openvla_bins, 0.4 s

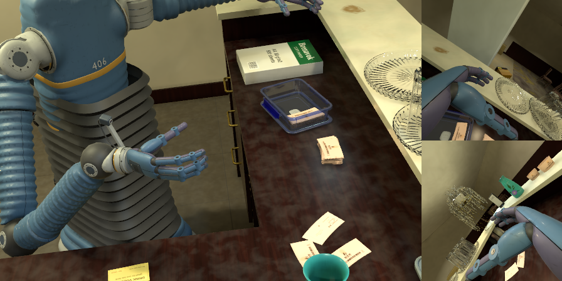R -44 0 1232, 91 -40 11, 31 49 -82, 116, tips 15 -27 139, 23 111 142, 6 111 142, -11 111 137. L 268 -384 1607, 61 65 -46, -77 32 -56, 116, tips 15 27 139, 23 -111 142, 6 -111 142, -11 -111 137. Camera 1755, -11 -83 -55

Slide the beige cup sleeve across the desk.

128 128 128 128 128 128 255 128 128 128 128 128 128 128 128 128 128 128 128 125 104 113 128 128 128 255 128 128 128 128 128 128 128 128 128 128 128 128
